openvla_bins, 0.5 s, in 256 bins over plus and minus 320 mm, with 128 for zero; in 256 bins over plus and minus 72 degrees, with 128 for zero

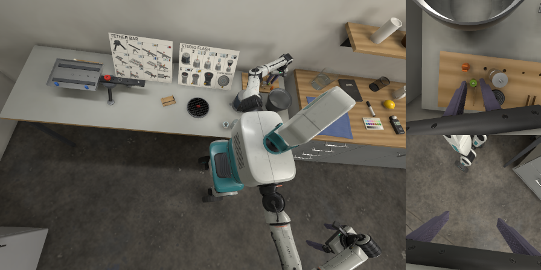R 589 508 925, -12 35 93, 84 -46 28, 128. L 548 -434 1495, -13 35 93, -97 16 -19, 34. Base. Camera 1218, 12 -35 -93

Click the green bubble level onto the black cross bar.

128 128 128 128 128 128 255 127 129 131 128 128 128 1 128 128 128
